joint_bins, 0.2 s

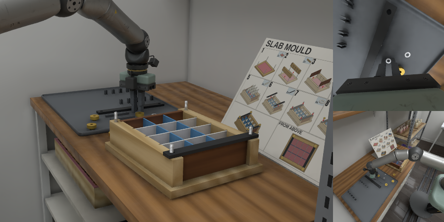R joints -16 70 23 52 -25 62 6, 670 301 18, 0 0 -100, 50 -86 0, 15. Torso joints 585. Base. Camera 128 -878 400, 46 84 -29, 88 -48 2

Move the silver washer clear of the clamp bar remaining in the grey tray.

128 128 128 128 128 128 128 59 128 128 128 128
